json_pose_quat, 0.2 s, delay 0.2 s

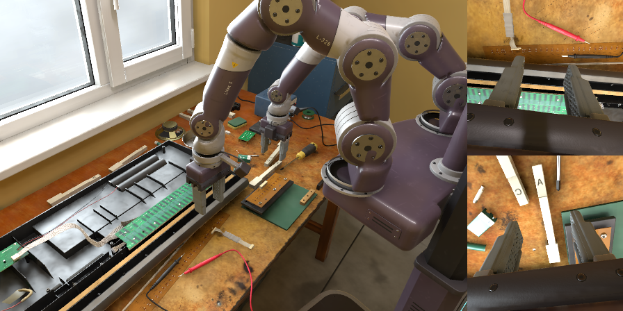R 458 17 840, 0 0 -100, -97 -25 0, 60. L 285 402 946, -1 -1 -100, -18 98 -1, 50. Base. Camera -272 793 1553, 63 -52 -57, -62 -79 4
{"right": {"position": [0.458, 0.017, 0.840], "rotation": [0.000, 0.792, -0.610, 0.000], "gripper": 0.060}, "left": {"position": [0.285, 0.402, 0.946], "rotation": [0.004, 0.090, -0.996, 0.006], "gripper": 0.050}, "base": [0.000, 0.000, 0.000]}

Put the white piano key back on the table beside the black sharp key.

{"right": {"position": [0.457, 0.023, 0.810], "gripper": 0.024}}
